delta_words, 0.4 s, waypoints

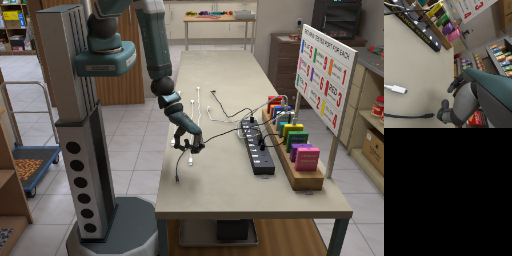R -23 552 901, -14 95 -27, 88 -1 -48, 11, tips 17 28 106, 18 65 107, 6 43 74. Base. Camera 639, -1 45 89, 100 1 0

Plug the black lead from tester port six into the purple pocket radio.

R left 29 down 40 near 19 tipnear 1 cw 2 tipleft 1 close 4t501501500i500500501m500500500 B500500500
